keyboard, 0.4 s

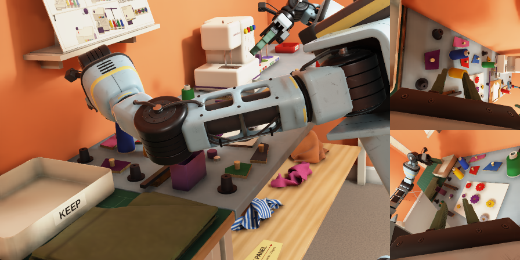R 165 310 1512, -70 47 -54, -31 48 82, 36. L -249 371 1206, -5 73 68, 52 -56 64, 36. Base. Camera 551, -3 35 94, 100 10 0

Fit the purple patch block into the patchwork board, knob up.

R> a11 f7 s27 i28 q2 l5 L> a3 f29 w3 k18 q2 j23
